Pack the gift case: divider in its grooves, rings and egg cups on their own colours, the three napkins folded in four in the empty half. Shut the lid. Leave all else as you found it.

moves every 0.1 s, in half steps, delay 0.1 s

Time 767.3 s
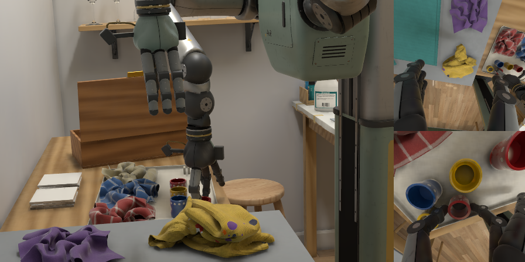C512 R500619606500600500530500595040t500470645i523602629m500527647r477603629e475502660 L482542526500600500478500598126t500576645i523426647m500426647r477426647e555457517

Rt500511497i500494505m500483495r500494505
Rt500511497i500494505m500483495r500494505
Ri500493505r500494505
Ri500494504r500494505
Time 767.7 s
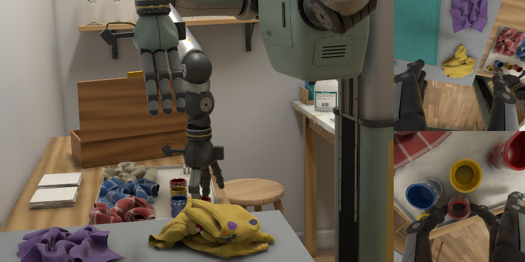C512 R499619606500600500530500595037t500471645i523593637m500526646r477596635e475502660 L482542526500600500478500598126t500576645i523426647m500426647r477426647e555457517

Rr500493505
hold
hold
R501494502i500504498r500497502
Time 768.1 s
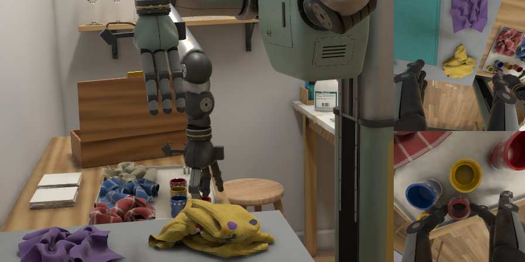C512 R500619606500600500530500595037t500471644i523585643m500526646r477589640e475502660 L482542526500600500478500598126t500576645i523426647m500426647r477426647e555457517

R501488502r500497502
R501476502
R500464504
R498448505
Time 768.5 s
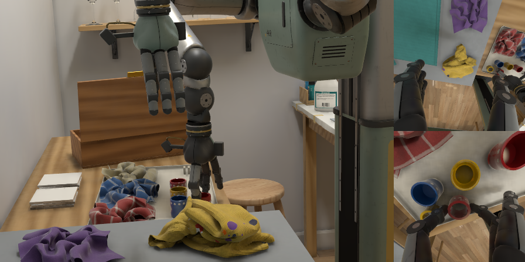C512 R499615606500600500530500595037t500471644i523588641m500526646r477586642e475500661 L482542526500600500478500598126t500576645i523426647m500426647r477426647e555457517

R497434506
R493422513500502500500i500499500
R486414521500504500500
R479416532500508500500i500498501
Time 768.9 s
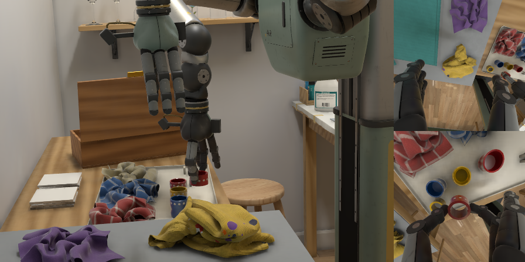C512 R498601608500600500531500595037t500471644i523588641m500526646r477586642e474491665 L482542526500600500478500598126t500576645i523426647m500426647r477426647e555457517

R471424543500514500500i500495503e493446558
R464434556500524500500e490454571
R457442568502528499500e490462583
R455448572501530497500e493470588
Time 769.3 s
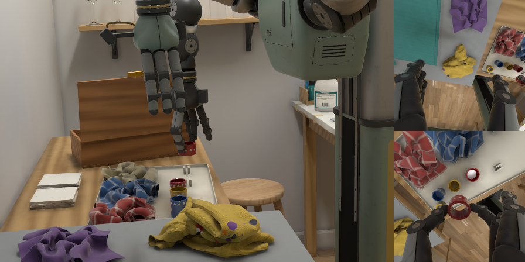C512 R491585618499600500544501590037t500471644i523583643m500526646r477586642e472479679 L482542526500600500478500598126t500576645i523426647m500426647r477426647e555457517

R453448573500532500500
R452448576500534500500
R454450575500532500500
R452448576500532500500
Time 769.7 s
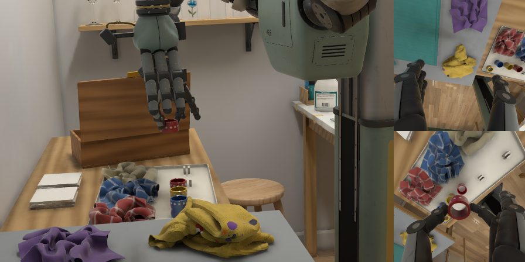C512 R480574634500600500564500577037t500471644i523582644m500526646r477586642e471473699 L482542526500600500478500598126t500576645i523426647m500426647r477426647e555457516

R453448573500532500500e522472579
R452448576502532499500e532458569
R452448576502532499500e536460567
R452450576500532500500e531476567
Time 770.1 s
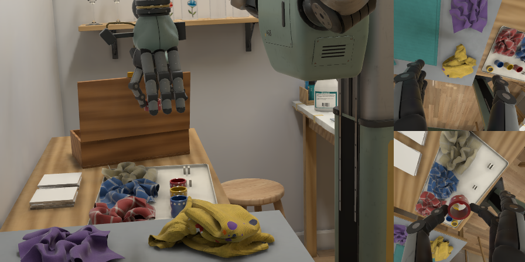C512 R469563650500600500580500559037t500471644i523582644m500526646r477586642e476467717 L482542526500600500478500598126t500576645i523426647m500426647r477426647e555457516

R455456576500530500500e532478560
R455462581500530500500e537476553
R456468583501528502500e535486552
R456472587501528502500e528500553
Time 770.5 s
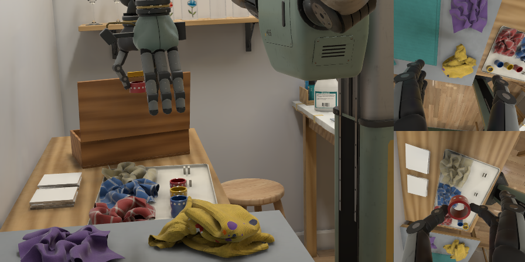C512 R459554666500600499592500539037t500471644i523582644m500526646r477586642e484461732 L482542527500600500478500598126t500576645i523426647m500426647r477426647e555457516

R457476589502526499500e524506549
R457478589502526499500e523506542
R457478589500526500500e526498536
R457478589501524502500e529490528
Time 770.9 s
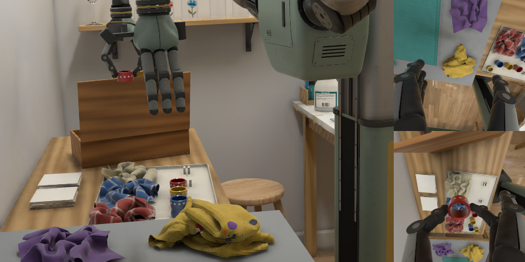C512 R449549685501600499598500520037t500471644i523582644m500526646r477586642e491462743 L482542527500600500478500598126t500576645i523426647m500426647r477426647e555457517

R458480591501524502500e523494522
R460482590503520501500
R460486590502514499500
R461492592500508500500
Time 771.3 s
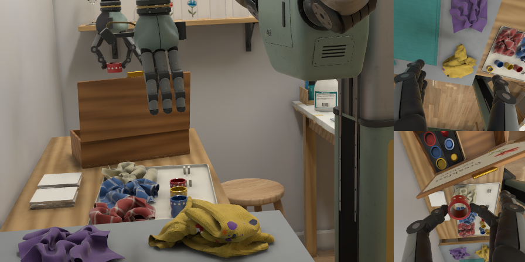C512 R439545705500600500600500504037t500471644i523582644m500526646r477586642e496461750 L482542527500600500478500598126t500576645i523426647m500426647r477426647e555457517

R463498592501504502500
R467504590
R469512587e498508505
R475528581e495516507
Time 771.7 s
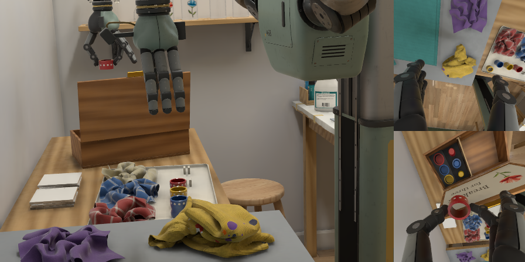C512 R431546724500600499600500502037t500471644i523582644m500526646r477586642e498464754 L482542527500600500478500598126t500576645i523426647m500426647r477426647e555457517

R480544572e491530514
R487562568
R492572566
R496576564
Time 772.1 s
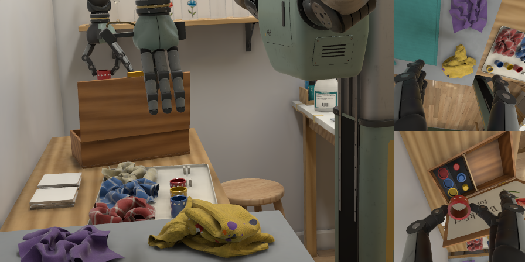C512 R427557740500600500600500502037t500471644i523582644m500526646r477586642e497470758 L482542527500600500478500598126t500576645i523426647m500426647r477426647e555457516

R495576562e492554518
R495576559e490566519
R495574550e490562515
R498572538e489554508
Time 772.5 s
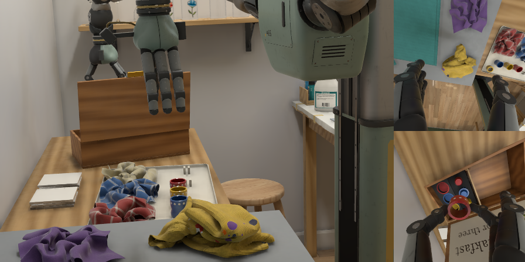C512 R425574753500600500600500502037t500471644i523582644m500526646r477586642e496481762 L482542527500600500478500598126t500576645i523426647m500426647r477426647e555457517

R500568525e488544502
R501566515e489544501
R502562504e487542498
R503558501e489538497
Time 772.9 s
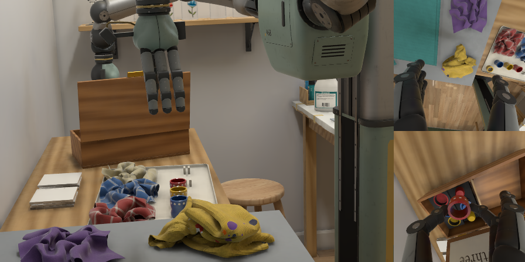C512 R425590759500600500600500502037t500471644i523582644m500526646r477586642e494492764 L482542527500600500478500598126t500576645i523426647m500426647r477426647e555457517

R502548499e491532496
R502532499500502500500e494520497
R504518498
R504506498
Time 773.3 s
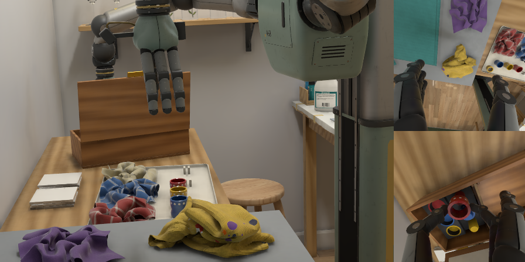C512 R425599759500600500600500501037t500471644i523582644m500526646r477586642e493498764 L481542527500600500478500598126t500576645i523426647m500426647r477426647e555457517

hold
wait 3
R501496497
R502496495
hold
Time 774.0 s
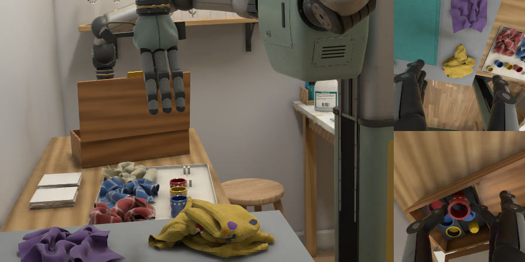C512 R425600758500600500600500501037t500471644i523582644m500526646r477586642e493499764 L482542527500600500478500598126t500576645i523426647m500426647r477426647e555457517

hold
hold
R503498501
R503500501
R503504501
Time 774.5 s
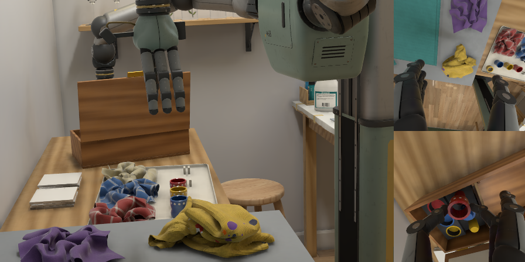C512 R425600758500600500600500501037t500471644i523582644m500526646r477586642e493499763 L482542527500600500478500598126t500576645i523426647m500426647r477426647e555457517

R504508500
R504512500
R503512501
R502512499
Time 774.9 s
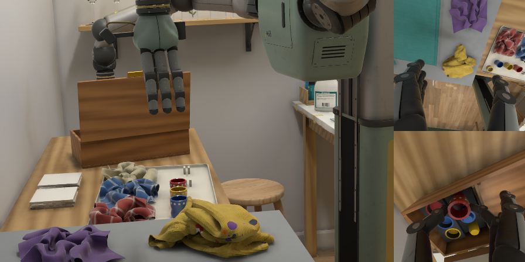C512 R425602758500600500600500501037t500471644i523582644m500526646r477586642e493500763 L482542527500600500478500598126t500576645i523426647m500426647r477426647e555457517

R502512499
R502512499e495516498
R502508499e496514500
R503506501e496512500
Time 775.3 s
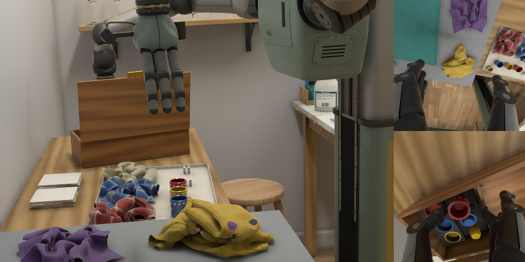C512 R425605758500600500600500501037t500471644i523582644m500526646r477586642e492502763 L481542527500600500478500598126t500576645i523426647m500426647r477426647e555457517

Re495506496
hold
R502498499
hold
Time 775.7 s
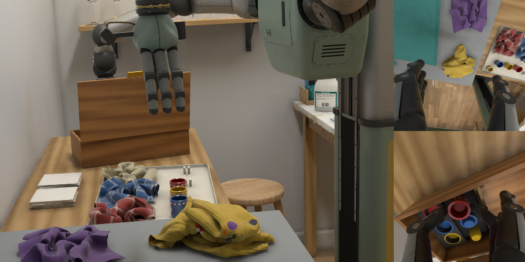C512 R425606758500600500600500501037t500471644i523582644m500526646r477586642e492503763 L482542527500600500478500598126t500576645i523426647m500426647r477426647e555457516

hold
Rt500508498m500487497
Rt500503499m500496499
Rt500499500m500501500
hold
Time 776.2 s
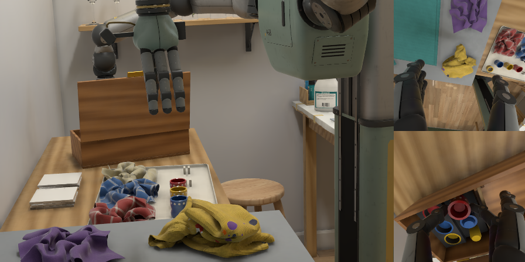C512 R425606758500600500600500501038t500471644i523582644m500526647r477586642e492503763 L482542527500600500478500598126t500576645i523426647m500426647r477426647e555457516

Rt500499500
Rt500499500m500501500
Rt500498500m500502500
Rt500497500
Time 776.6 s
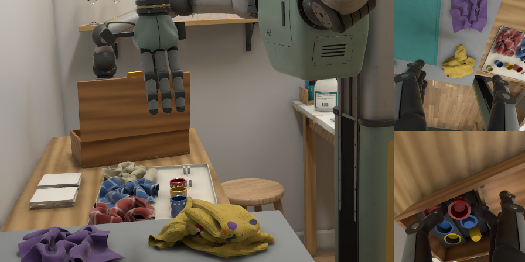C512 R425606758500600500600500501041t500469645i523582644m500528647r477586642e492503763 L482542527500600500478500598126t500576645i523426647m500426647r477426647e555457516

Rt500498500i500503499r500502499
Rt500499500i500511493m500501500r500509494
Ri500514490m500501500
Rr500512491
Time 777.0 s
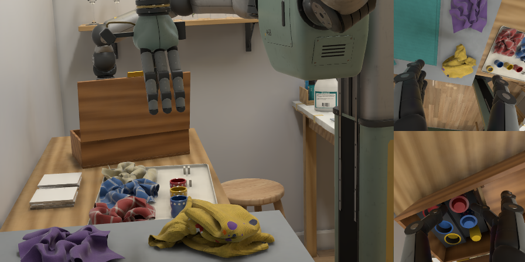C512 R425606758500600500600500501045t500467644i523586642m500530647r477588640e492503763 L482542527500600500478500598126t500576645i523426647m500426647r477426647e555457516

Ri500510493
Ri500508494r500507494
Rr500504496
R504496498r500503497
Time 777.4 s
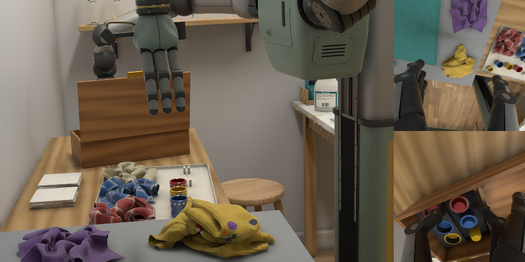C512 R425606758500600500600500501045t500467644i523599632m500530647r477599632e492503763 L482542527500600500478500598126t500576645i523426647m500426647r477426647e555457516

R504492498i500501499r500504496
R503484501r500503498
R503470501
R502458499r500504496
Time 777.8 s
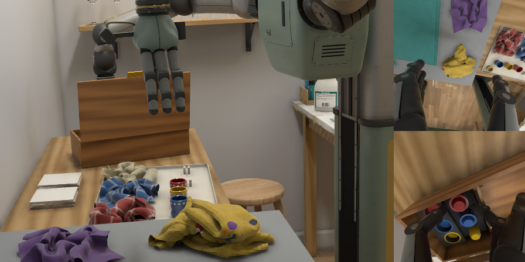C512 R425605758500600500600500501045t500467644i523602630m500531647r477599632e492503764 L482542527500600500478500598126t500576645i523426647m500426647r477426647e555457516

R504442498r500502498
R502424499
R503414496
R504408491
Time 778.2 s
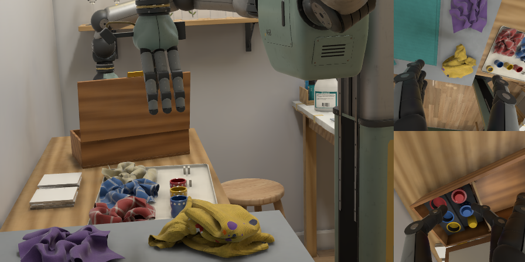C512 R425593758500600500600500501046t500467644i523603629m500531647r477602629e495498765 L482542527500600500478500598126t500576645i523426647m500426647r477426647e555457516

R505406479e501456493
R505410468e497446486
R507412453e497440481
R508418443e497436477
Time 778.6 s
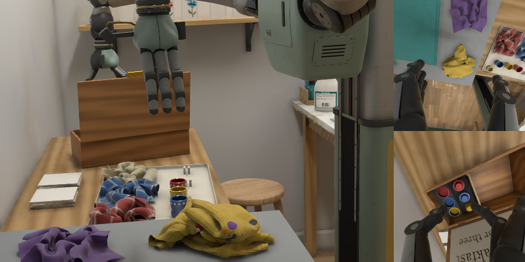C512 R425574754500600500600500501046t500467644i523603629m500531647r477602629e496489765 L482542527500600500478500598126t500576645i523426647m500426647r477426647e555457517

R508420439e496432471
R507422437e495434466
R510428434e497440465
R515436431500500500500e498446467
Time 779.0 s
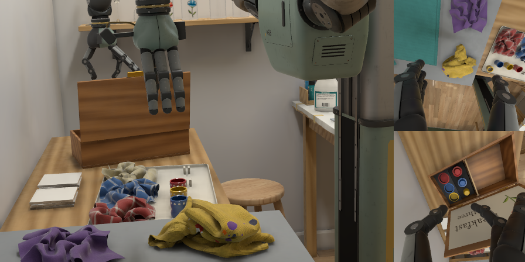C512 R426556742500600500600500501046t500467644i523603629m500531647r477602629e497475760 L482542527500600500478500598126t500576645i523426647m500426647r477426647e555457517

R521450425e499458473
R527468420e495472478
R533484414e497474477
R539494411e496472475
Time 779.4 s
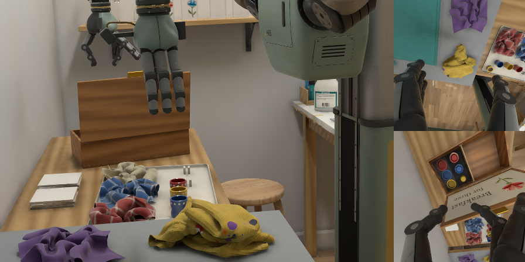C512 R430546725500600500600500501046t500467644i523603629m500531647r477602629e497466755 L482542527500600500478500598126t500576645i523426647m500426647r477426647e555457517

R541498408499498498500e494478476
R540500410498494501500e487488475
R543508411498490501500e484492475
R543510411497486499500
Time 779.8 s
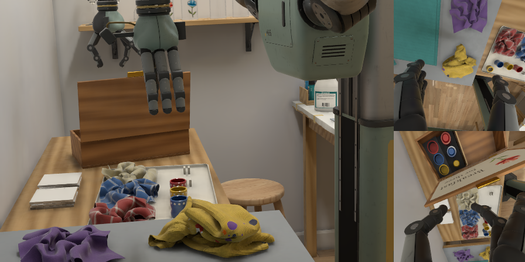C512 R438545706500600501600500503046t500467644i523603629m500531647r477602629e496461751 L482542527500600500478500598126t500576645i523426647m500426647r477426647e555457517

R543514411499480498500
R542516414500476500500
R544518413498472501500
R546518412497472499500e476490451
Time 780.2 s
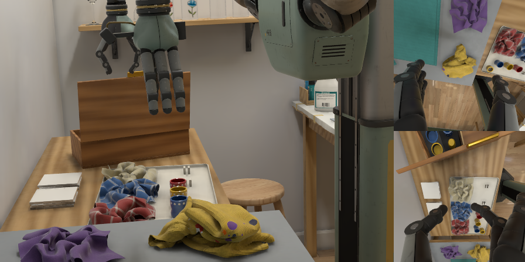C512 R447549686500600501599500516046t500467644i523603629m500531647r477602629e492460744 L482542527500600500478500598126t500576645i523426647m500426647r477426647e555457517

R547518414499474498500
R545518415500474500500
R545522415498474501500
R545526415497474499500
